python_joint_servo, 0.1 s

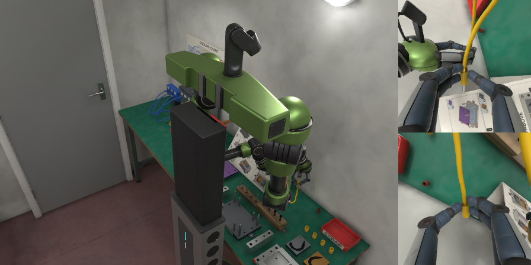R joints -33 12 89 -40 -95 -99, 507 -23 977, 0 1 -100, -60 80 1, 8, tips 0 -12 145, 12 11 147, -12 14 147. L joints -21 -20 121 3 -79 -15, 452 41 1031, 73 -50 -47, -35 31 -88, 8, tips 0 13 144, 12 -11 146, -12 -13 147. Torso joints 792. Base. Camera -586 -753 2150, 44 69 -57, 84 -54 -1
right.servo_j([-0.581, 0.205, 1.552, -0.692, -1.662, -1.734])
right.gripper.move(0.008)
right.move_thumb(0.000, -0.012, 0.145)
right.move_index(0.012, 0.011, 0.147)
right.move_middle(-0.012, 0.014, 0.147)
left.servo_j([-0.372, -0.350, 2.116, 0.048, -1.381, -0.262])
left.gripper.move(0.008)
left.move_thumb(0.000, 0.013, 0.144)
left.move_index(0.012, -0.011, 0.146)
left.move_middle(-0.012, -0.013, 0.147)
torso.move(0.792)
base.move(0.000, 0.000, 0.000)

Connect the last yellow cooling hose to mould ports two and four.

right.servo_j([-0.571, 0.237, 1.739, -0.705, -1.833, -1.871])
right.gripper.move(0.000)
right.move_thumb(0.000, 0.009, 0.134)
right.move_index(0.012, -0.006, 0.139)
right.move_middle(-0.012, -0.005, 0.139)
left.servo_j([-0.367, -0.304, 2.309, 0.038, -1.618, -0.264])
left.gripper.move(0.000)
left.move_thumb(0.000, -0.008, 0.134)
left.move_index(0.012, 0.004, 0.138)
left.move_middle(-0.012, 0.007, 0.138)
